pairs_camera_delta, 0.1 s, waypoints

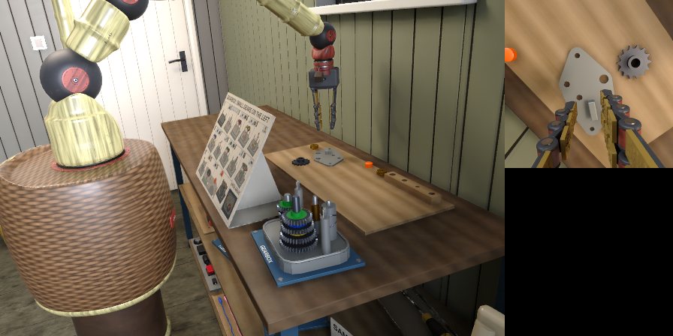R 244 -150 1313, 10 93 35, -95 -2 32, 28. Base. Camera 494, -10 -93 -36

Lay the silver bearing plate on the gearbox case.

position x=+8 y=+2 z=+41 rotation rx=-0.1 ry=-4.5 rz=-2.0 | base forward=+0 left=+1 turn_left=+0.0
